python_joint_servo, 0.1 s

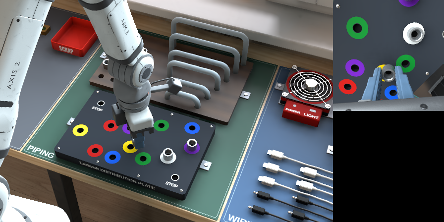R joints 21 33 131 0 15 32, 424 -141 46, 1 0 -100, -81 -59 -1, 21. Torso joints 495. Camera -251 -409 939, 64 19 -74, 27 -96 -1
arm.servo_j([0.370, 0.583, 2.284, 0.006, 0.267, 0.567])
arm.gripper.move(0.021)
torso.move(0.495)

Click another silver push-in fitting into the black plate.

arm.servo_j([0.428, 0.570, 2.318, -0.014, 0.248, 0.528])
arm.gripper.move(0.000)
